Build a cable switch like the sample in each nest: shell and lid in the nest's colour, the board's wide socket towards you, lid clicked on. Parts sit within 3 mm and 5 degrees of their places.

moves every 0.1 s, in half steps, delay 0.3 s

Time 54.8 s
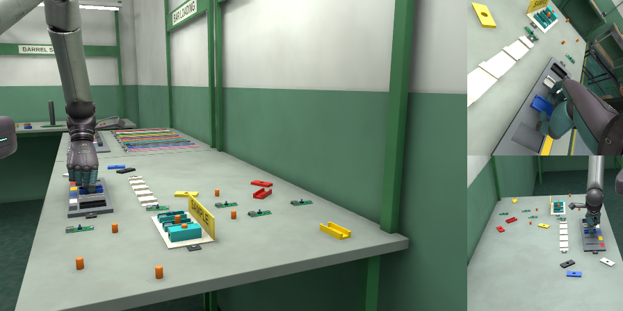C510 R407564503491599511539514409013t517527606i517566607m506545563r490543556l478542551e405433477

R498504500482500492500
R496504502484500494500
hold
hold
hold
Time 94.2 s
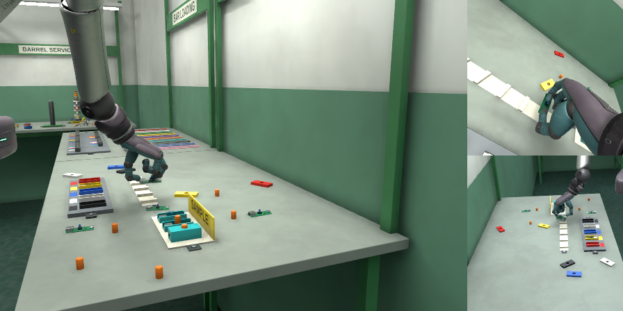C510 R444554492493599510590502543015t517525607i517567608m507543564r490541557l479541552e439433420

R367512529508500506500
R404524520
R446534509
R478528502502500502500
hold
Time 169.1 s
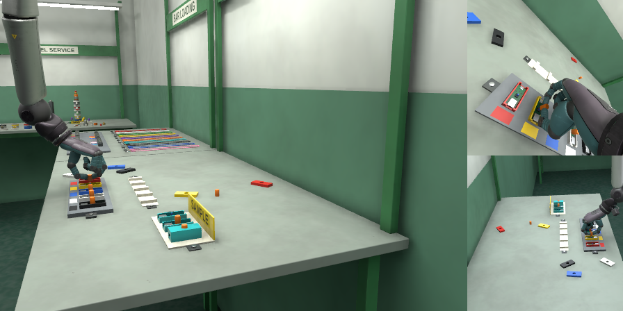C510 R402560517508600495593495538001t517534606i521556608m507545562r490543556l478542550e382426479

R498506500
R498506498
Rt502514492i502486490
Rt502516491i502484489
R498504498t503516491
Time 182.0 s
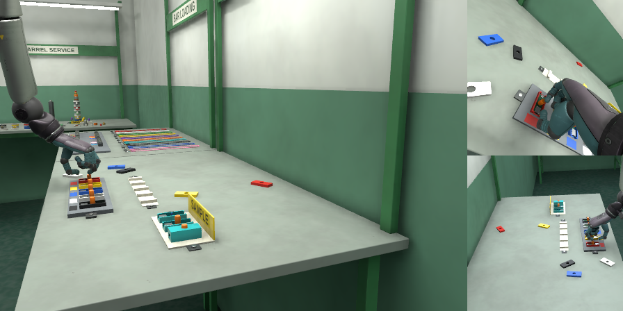C510 R392558529505600502592494538009t518531607i517567613m506543574r490541565l479539559e365424488

hold
R502498498t499494500i499505499
R514490494500494500500t499487501i499512499
R532484489500488502500t499488501r500499501
R569486475500474502500t499493500
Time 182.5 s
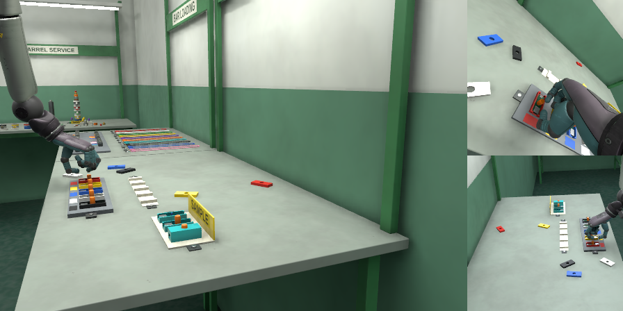C510 R392557528505600502593494537008t518531607i518564608m506543574r490541565l479539559e365423488

R605492464500462502500
R631498453500452502500
R643500449498446502500
R647500445498444502500
R649498447498444502500
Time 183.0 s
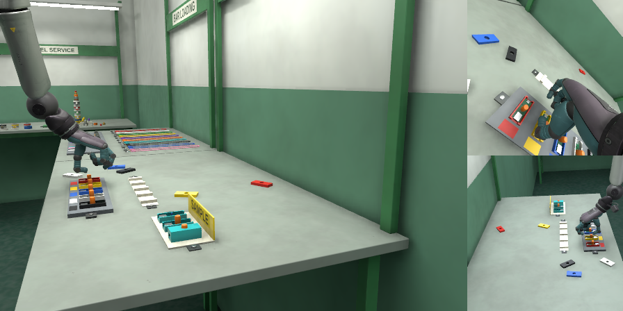C510 R406555525504600502585496553026t516518607i517575607m506543574r490540566l479539559e372421481

R649498445500444502500
R651496447500444502500
R653496445500444500500
R653496447500444500500e586640324
R645508449500448500500
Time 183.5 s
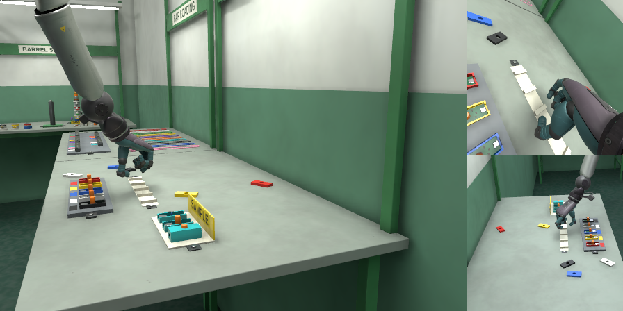C510 R438556514501600501555499583026t516518607i517576607m506543574r490540566l479539559e402427452

R625522455500452500500
R581538468500466500500
R538544483502480500500
R510532494
hold
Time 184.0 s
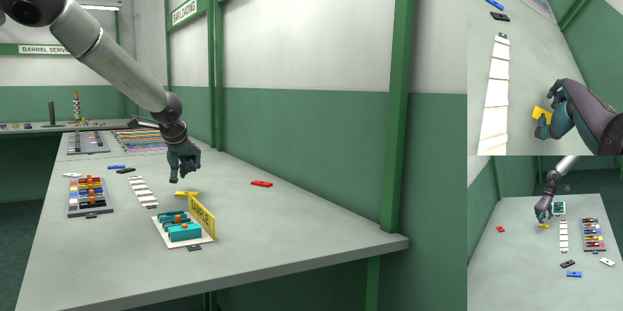C510 R469558503500600499518500598026t516518607i517576607m506543574r490540566l479539559e421455418

hold
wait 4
R496498500
hold
hold
hold
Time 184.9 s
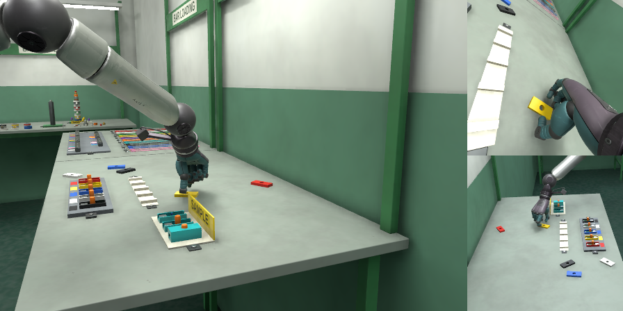C510 R472564502500600500512500599026t516518607i517576607m506543574r490540566l479539559e423466416

R498510498t501506500i500494501
R498520498i500499500
R498522498t500504499i500497499m500500499r500500498
R498516498t501507500i501495500m500500501r499500500
Ri500495501
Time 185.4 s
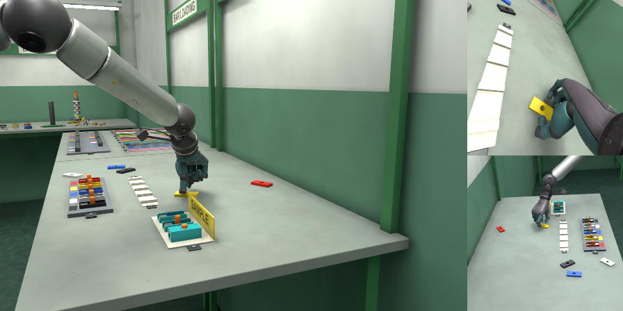C510 R472565502500600500512500599022t517521607i517573608m506543574r490540566l479539559e423466416

Rt500501500i500496501m500500501r500500501
Rt500497500i500499500
Rt500499498i501496498m500500499r500501499
Rt500505498i501492497m500500497r500500497l500500497
R498494500t501509497i502490496l501500497
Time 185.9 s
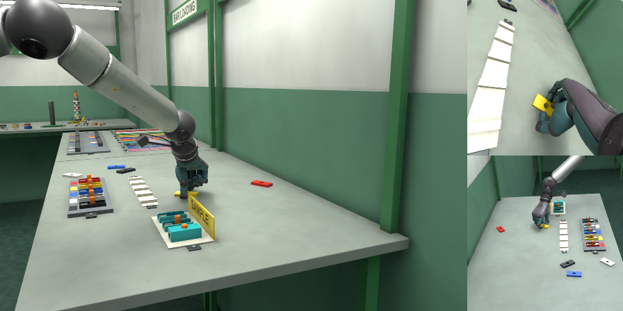C510 R472567502500600500512500599014t517527607i517568608m506543574r490540566l479539559e424469417

R496474500500498500500m500500497r500500497
R488448502500494500500t501509497i502491497m500500497r500500497l501501498
R454430509500486500500t500509497i501491497m500500497r500500497l500500498
R412430516500478500500m500500497r500500497l500500498
R373450525500472500500m500500497r500500497l500500498
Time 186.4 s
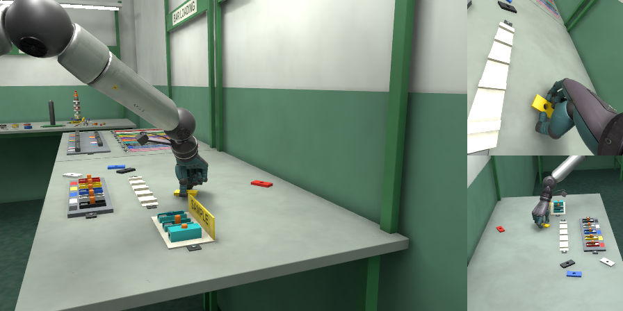C510 R472565502500600500512500599013t518527606i518566607m506543571r490540563l479539556e424468417

R349474531500470500500
R337492535500468502500m500500497r500501497l500501498
R335498535500468502500
R335498535500468502500
R335498535500468502500m500501498r500501499l500501499
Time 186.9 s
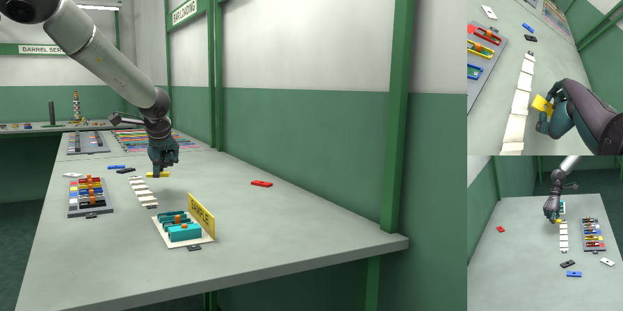C510 R453555506500600500496500600012t518527607i517566608m506544567r490540559l479540553e420455415

R341500533500470502500
R355502529500472502500
R394512520500480500500m500501499r499502499
R436522513500488500500
R472520505
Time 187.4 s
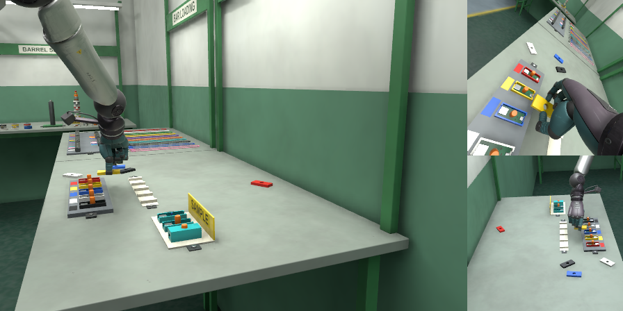C510 R417555515499600500472500596013t518527607i517566608m506544563r490541557l478541551e418447421

hold
R496502498
hold
R498498498
hold
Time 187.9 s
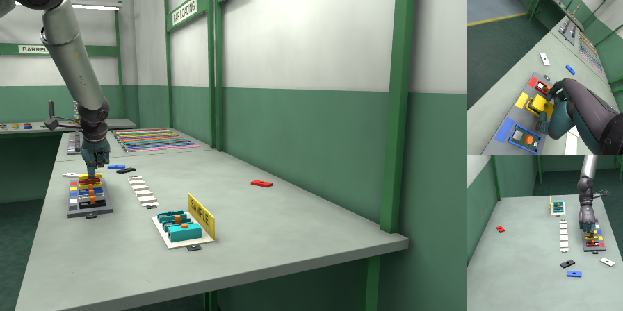C510 R402558518499600499463500593013t518527607i517566608m506545563r490543556l478542551e418447428

R498500498
R496504498500498498500
R496508496
R496510498
R498512498
R498514498
R498516498
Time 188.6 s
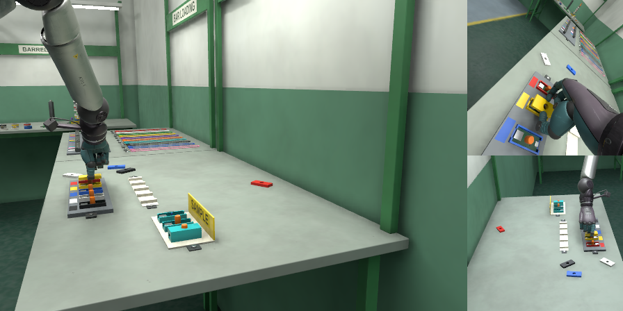C510 R402559518500600499462500593013t518527607i517566608m506545563r490543556l478542551e418447429

R496514498
hold
hold
hold
Rt500504498i501495498
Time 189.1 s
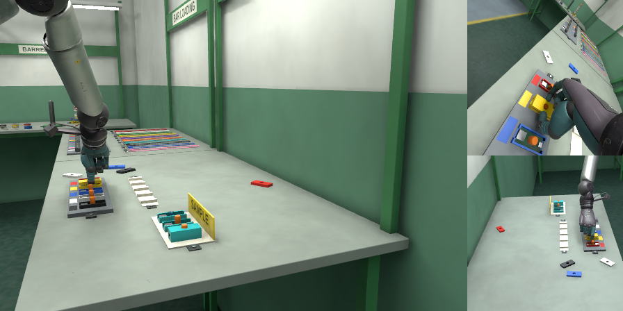C510 R402562518500600499462500593013t518527607i517566608m506545563r490543556l478542551e419449430

R498498498t501500500i500499500
R498496498t500498500i500502500
R498492498500504500500t499495501i499504500
R498484498500522500500t498490501i498511500m500499503r500499502l500499502
R498480498500546500500t498490500i499511499m500499506r501497503l500499504
R496484498500576500500t499494499i499507499r500498506l500499503
